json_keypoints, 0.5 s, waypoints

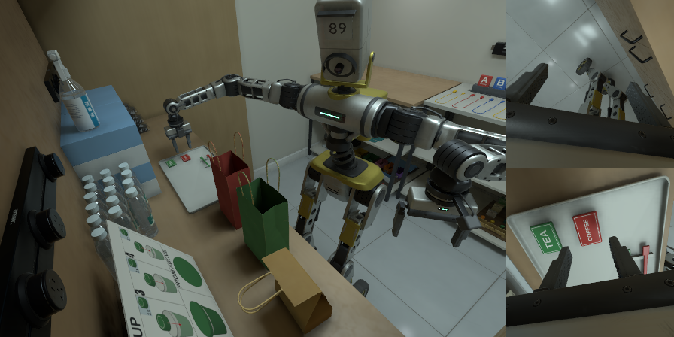R 397 -601 971, 0 0 -100, -99 17 0, 53. L 291 396 1072, 0 0 -100, 50 -87 0, 110. Base. Camera 818 458 1574, -50 -65 -57, -74 66 -9
{"right": {"points": [397.7, -601.3, 1090.6, 433.5, -607.5, 970.5, 361.4, -595.3, 970.7]}, "left": {"points": [290.7, 395.9, 1192.0, 323.6, 339.4, 1072.2, 258.6, 452.0, 1071.8]}, "base": [0.0, 0.0, 0.000]}

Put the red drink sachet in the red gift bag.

{"right": {"points": [397.6, -603.0, 1036.8, 434.0, -608.3, 916.9, 362.0, -596.1, 916.8]}, "left": {"points": [290.8, 395.6, 1192.0, 323.6, 339.2, 1072.2, 258.7, 451.8, 1071.9]}}
